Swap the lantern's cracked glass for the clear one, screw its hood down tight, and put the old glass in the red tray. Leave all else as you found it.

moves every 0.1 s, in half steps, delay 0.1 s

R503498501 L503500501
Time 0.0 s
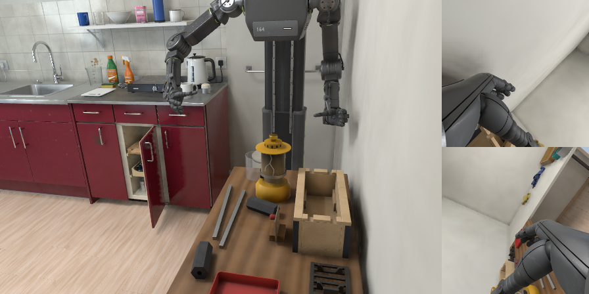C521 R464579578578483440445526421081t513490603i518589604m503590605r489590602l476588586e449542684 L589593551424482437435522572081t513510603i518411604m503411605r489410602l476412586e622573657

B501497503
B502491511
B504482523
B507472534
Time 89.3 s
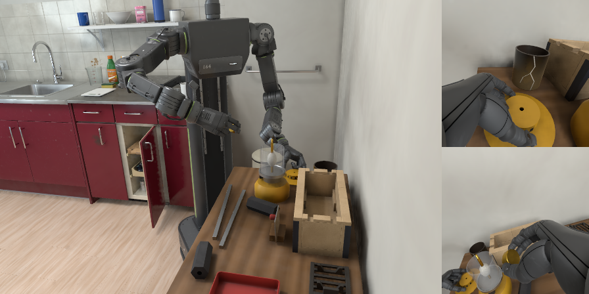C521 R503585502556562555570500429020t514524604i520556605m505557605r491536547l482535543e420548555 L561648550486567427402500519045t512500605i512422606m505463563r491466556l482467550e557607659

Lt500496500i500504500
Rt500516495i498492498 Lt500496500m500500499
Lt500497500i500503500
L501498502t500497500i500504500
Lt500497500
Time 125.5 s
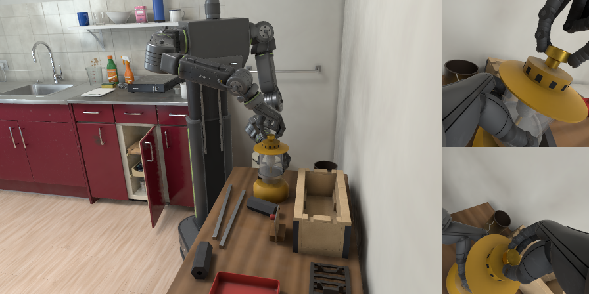C521 R534599520497600499600503504024t512523604i520560606m506560605r492533551l482533546e447538550 L536625523469546417407500536075t513503604i518415606m504417606r490421602l477421590e551604639

R502500506501432497500t501512497i499492498m500493498r500501498l501501499
R499500507499520498500t502515496i499491498m500492498e475492493 Lr499502500
R495500504498588501500m500494498r500500498l501500498
R493500505498616501500t502516495r499500498l500500498
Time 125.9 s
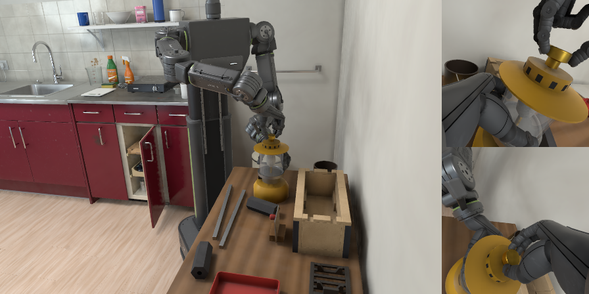C521 R534599520499600500589501546021t513523604i520557605m505557605r492534553l482533548e458544552 L536625523469546417407500536075t513504604i518416606m504418606r491421603l477421590e551604639

R498500505499618498500r499500498l500500498
R499500507498612496500t502514496i499492498m499492498r500500498l500500498
R499500507500604496500r500500498e495442498
R499500507501608497500r500500498l500501498e511474500
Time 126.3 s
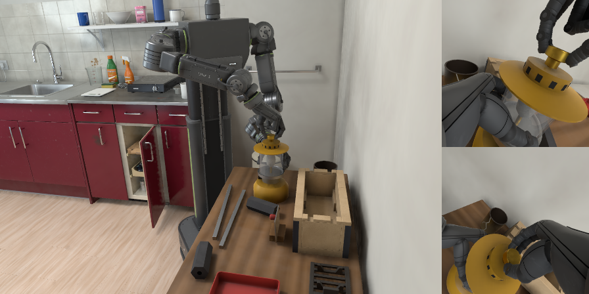C521 R534599520498600499597502477021t512525604i520558605m505559605r492534551l482533546e446533550 L536625523469546417407500536074t513503605i518415606m504417606r490420602l477421590e551604639

R500500504499616498500
R502500504497626499500
R501500502496632500500t504512496i499491498m500490497r500501499l500501499e575512507
R501500502496636500500e598506517
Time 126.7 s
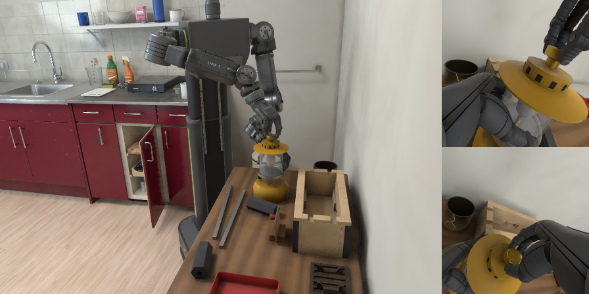C521 R534599521499600502560502420020t511526604i520559605m505559605r492534549l482534544e449530550 L536625523469546417407500536075t513503605i518415606m504417606r490421602l477421590e551604639

R502502504496636502500m500491497e621480529
R502500504496578502500t500506498i499496499m500497499e589458525
R499498503496488502500t499500500i499500500m500501500r500499500
R496500502498412501500t499499500i500501500m500501500e436490484
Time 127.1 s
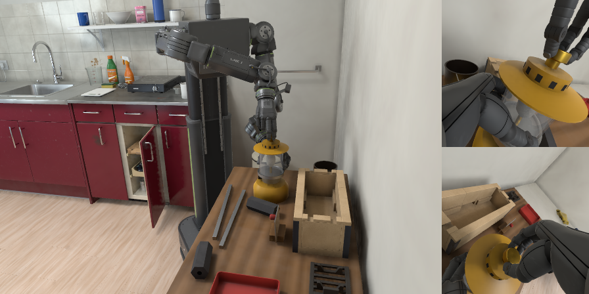C521 R535599521500600500490500401021t512525604i521559605m505559605r492535548l482535543e466525553 L536625523468546417407500536075t513504604i518415606m504418606r490421602l477421590e551604639

R494500501501376502500t500499500i500502500m500502500
R494500501500368500500t500498500m500502500
R496498502500370500500i500501500
R498498501500378500500
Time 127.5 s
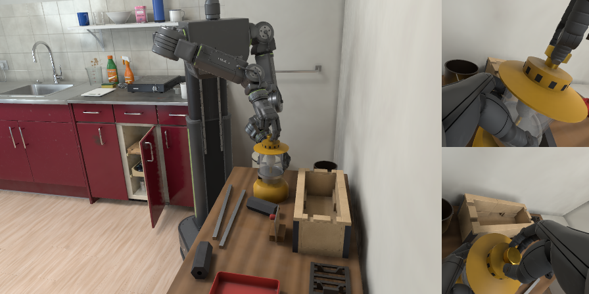C521 R534599521499600501549501413025t512524604i521562606m505562605r492534548l482535543e453526550 L536625523469546417407500536075t513503605i518415606m504417606r490421602l477421590e551604639

R499496498499390498500
R501496497498398496500
R500496496501396497500i500499500e489588500
R500498496501386497500r500500501l500499501 Le501498497
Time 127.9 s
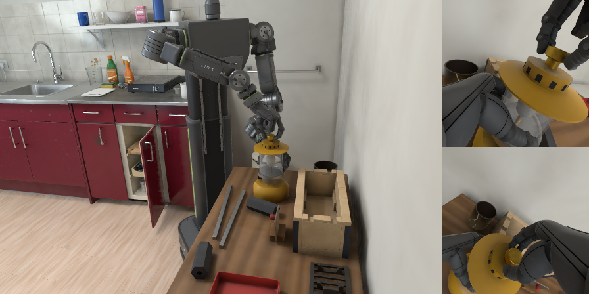C521 R534599521498600500596502473027t512523604i521562606m504563605r492534548l482535543e446533550 L536625523469546417407500536074t513503605i518415606m504417606r490421602l477421590e551605639

R499500498502376499500t500502501i499494500m501495500r500500507l501498507
R501500502501370497500i499494500r500500507
R502500506501408497500i499499500m501495500
R501500506501492497500t501503499i499497499m500499499l500500501
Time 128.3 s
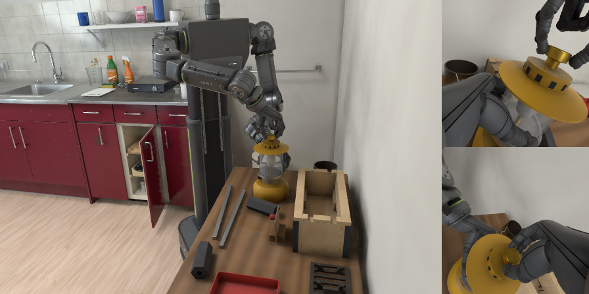C521 R534599520498600499593502537024t512524605i520560606m505560606r492534554l482533549e455543551 L536625523469546417407500536074t513503605i518415606m504417606r490421602l477421590e551604639

R497498503498570501500t501510496i499494498m500497498r500500498l500500498e429484487
R494498502498612501500t502517494i499492498m500495498e405456482
R497498503499620498500r500500498l501500498
R499498507498614496500t502514496i499491498m499492498r500500498l501500498
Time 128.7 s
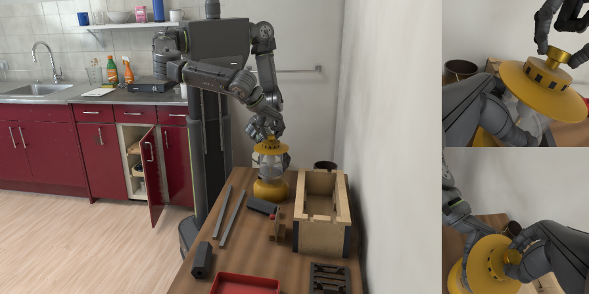C521 R534599520497600499600503509021t512525604i520558605m506560605r492534553l482533548e447538550 L536625523469546417407500536074t513503605i518415606m504417606r490420602l477421590e551604639

R499498507498606496500r500500498
R499500507499606498500r500500498l500500498e513446501
R500498504499614498500r500500498l500500498 Lt497483501m499507500
R502498504497624497500
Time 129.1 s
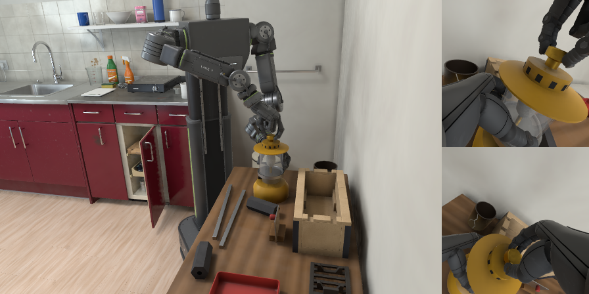C521 R534599521498600501588502452021t512526604i520559606m505560605r492534551l483533546e446528550 L536625523468546417407500536075t513503605i518415606m504417606r490421602l477421590e551604639

R501498502497630497500t503512496i499489497m500491497r500500498l500500498e566510507
R501498502497634499500
R501500502498636501500e611494524
R500498504496602502500t501508498i499494499m500495499e599472527
